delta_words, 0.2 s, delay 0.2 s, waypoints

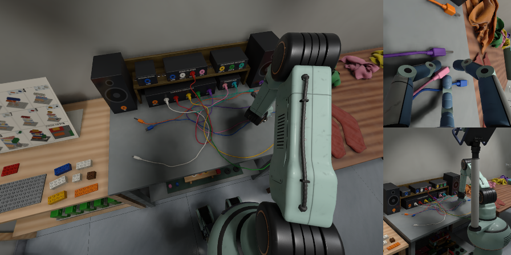R 415 689 566, 55 55 62, 83 -40 -38, 25, tips 0 -20 147, 18 10 147, -18 10 147. Base. Head -15 58. Camera 714, 0 85 53, 100 0 0

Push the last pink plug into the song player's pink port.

R left 4 down 2 away 9 ccw 8t500500500i500500500m500500500 B500500500 E501500
